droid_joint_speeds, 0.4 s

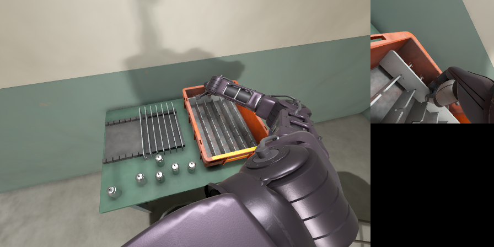R joints 26 59 -38 85 24 -56 47, 512 -451 88, -1 -22 -97, 92 -37 7, 0, tips 12 33 105, 20 44 106, 5 45 105, -8 35 48, -18 35 43. Torso joints 771. Base. Head -33 56. Camera 110 -43 660, 47 -30 -83, -55 -84 0

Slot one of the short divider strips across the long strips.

[-0.01, -0.03, 0.00, -0.04, -0.02, 0.03, 0.00, 1.00, 0.000, 0.000, 0.000, 0.000, 0.000, 0.000, 0.000, 0.000, 0.000, 0.000, 0.000, 0.000, 0.000, 0.000, 0.000, 0.000, 0.000, 0.000, 0.000, 0.00, 0.00]
